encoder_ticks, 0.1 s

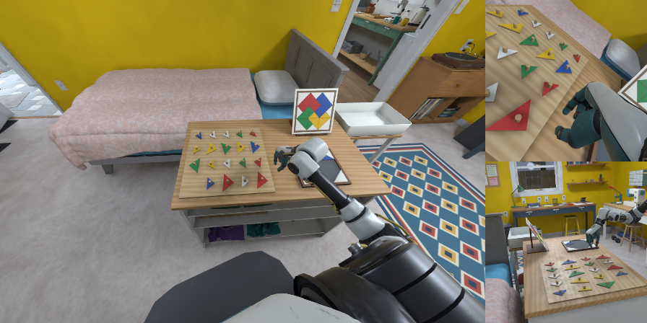R joints 0 46 117 36 -68 31, 458 -374 73, 3 13 -99, 99 -13 1, 12, tips 15 28 125, 15 65 125, 6 43 75, -10 40 66, -22 39 59. Torso joints 300. Base. Camera 99 -37 636, 59 -27 -76, -39 -92 2
2046,2572,3383,2459,1272,2399,12,15,28,125,15,65,125,6,43,75,-10,40,66,-22,39,59,300,0,0,2048

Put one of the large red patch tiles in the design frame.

2086,2466,3424,2466,1176,2210,12,15,28,125,15,66,125,6,44,74,-10,40,66,-21,39,59,300,0,0,2048
